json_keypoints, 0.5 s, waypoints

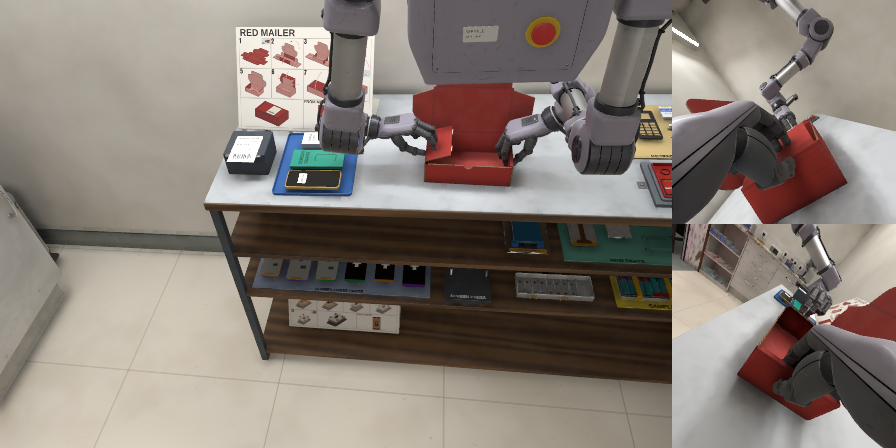R 296 -121 43, 2 19 -98, 6 98 19, 3, tips 14 37 124, 21 55 125, 5 55 124, -12 43 55, -28 40 51. L 306 96 74, -5 -69 -72, 5 72 -69, 18, tips 16 -35 121, 23 -70 124, 5 -67 122, -11 -40 63, -27 -37 57. Base. Camera -861 134 987, 69 14 -71, 10 -99 -9
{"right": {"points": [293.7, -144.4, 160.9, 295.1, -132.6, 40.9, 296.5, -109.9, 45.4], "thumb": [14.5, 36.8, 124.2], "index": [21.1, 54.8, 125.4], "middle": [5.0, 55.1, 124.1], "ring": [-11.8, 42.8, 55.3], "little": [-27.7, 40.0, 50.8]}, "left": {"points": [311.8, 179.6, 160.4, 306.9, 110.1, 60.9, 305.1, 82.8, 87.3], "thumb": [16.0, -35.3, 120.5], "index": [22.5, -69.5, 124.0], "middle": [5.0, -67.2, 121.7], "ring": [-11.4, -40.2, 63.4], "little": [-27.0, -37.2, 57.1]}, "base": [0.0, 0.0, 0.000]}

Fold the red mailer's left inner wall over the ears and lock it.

{"right": {"points": [292.4, -143.4, 157.9, 293.7, -129.5, 38.3, 294.9, -109.9, 42.3], "thumb": [22.2, 75.2, 104.0], "index": [19.1, 31.2, 113.5], "middle": [5.0, 38.0, 114.0], "ring": [-11.6, 41.9, 55.8], "little": [-27.4, 39.7, 51.2]}, "left": {"points": [307.6, 129.1, 169.6, 306.8, 118.8, 44.6, 302.5, 50.8, 71.7], "thumb": [14.7, -12.4, 124.7], "index": [23.0, -75.9, 125.7], "middle": [5.0, -80.7, 126.4], "ring": [-11.4, -40.2, 65.8], "little": [-27.0, -37.3, 59.7]}, "base": [0.0, 0.1, 0.000]}
